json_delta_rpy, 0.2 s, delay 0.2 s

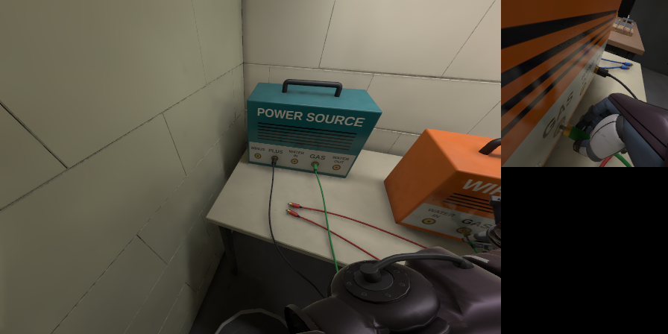R 7 -717 864, 39 -19 -90, -73 -67 -17, 10, tips 10 29 104, 19 51 105, 5 52 104, -9 36 47, -18 35 43. Base. Head -28 43. Camera 121 -42 1360, 65 -34 -68, -46 -89 0

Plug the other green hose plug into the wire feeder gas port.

{"arm": {"position": {"x": -0.1, "y": 0.0, "z": -1.2}, "grip": 0.00}}
